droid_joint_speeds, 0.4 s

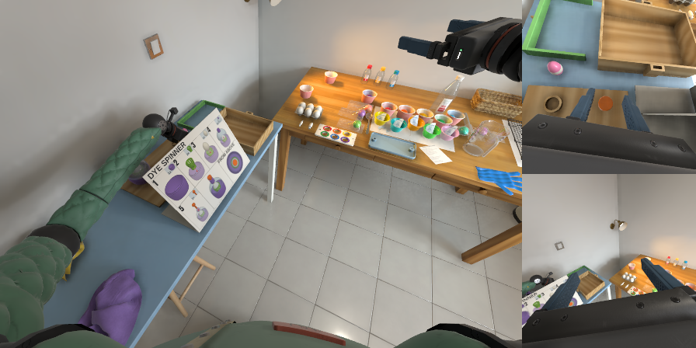R joints 16 84 0 143 40 -42 -131, 636 -343 641, 93 32 -16, 34 -93 14, 110. L joints 34 36 -32 79 -122 56 -20, 954 337 102, 54 -37 -76, -57 -82 0, 50. Torso joints 847. Base. Head 0 50. Camera 140 -3 802, 64 0 -77, 0 -100 0

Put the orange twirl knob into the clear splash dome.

[0.00, 0.00, 0.00, -0.01, 0.00, 0.00, 0.00, 0.00, 0.00, -0.01, 0.00, -0.01, 0.00, -0.01, 0.00, 0.55, 0.000, 0.000, 0.000, 0.000, 0.00, 0.00]
